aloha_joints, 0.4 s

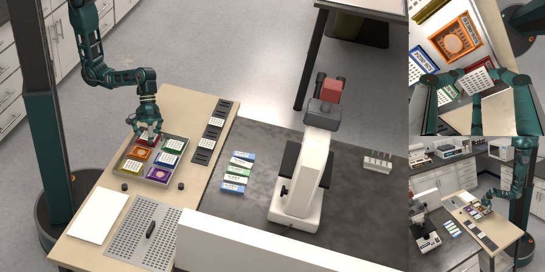R joints 45 -1 118 -27 -87 -142, 280 -266 926, 0 0 -100, -3 100 0, 55, tips 0 -36 152, 30 17 152, -32 18 152. Torso joints 775. Base. Camera 94 -1601 2136, 22 71 -66, 97 -23 8
[0.778, -0.015, 2.064, -0.464, -1.514, -2.478, 0.37, 0.000, -0.036, 0.152, 0.030, 0.017, 0.152, -0.032, 0.018, 0.152, 0.775, 0.000, 0.000, 0.000]

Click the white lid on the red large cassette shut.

[0.778, -0.020, 2.046, -0.465, -1.491, -2.468, 0.27, 0.000, -0.033, 0.152, 0.029, 0.016, 0.152, -0.029, 0.015, 0.151, 0.775, 0.000, 0.000, 0.000]
